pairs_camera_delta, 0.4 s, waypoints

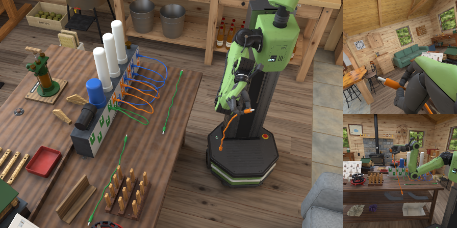R 284 5 1348, 31 95 -11, -85 22 -48, 0, tips 18 38 105, 19 53 107, 7 45 63, -10 43 56. Base. Camera 2345, 0 -65 -76

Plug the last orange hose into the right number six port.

position x=+2 y=+2 z=-1 rotation rx=+0.1 ry=-0.1 rz=+0.0 grip=+1 thumb thumb_x=+2 thumb_y=+14 thumb_z=-8 index index_x=+3 index_y=-13 index_z=-9 middle middle_x=+0 middle_y=+0 middle_z=+0 ring ring_x=+0 ring_y=+0 ring_z=+0 | base forward=-16 left=+0 turn_left=-2.8
